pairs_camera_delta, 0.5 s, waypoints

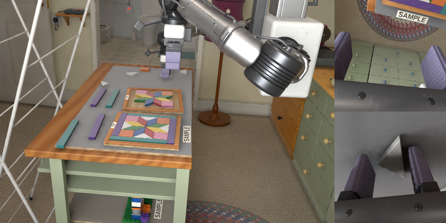R -6 -190 1707, -5 91 41, 11 -40 91, 48. L 15 -148 968, -4 91 41, 2 -41 91, 94. Base. Camera 1419, 5 -91 -41

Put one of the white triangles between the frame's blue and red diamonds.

R: position x=+0 y=+5 z=+2 rotation rx=+0.0 ry=+0.0 rz=+0.1 grip=-17 | L: position x=+0 y=+0 z=+0
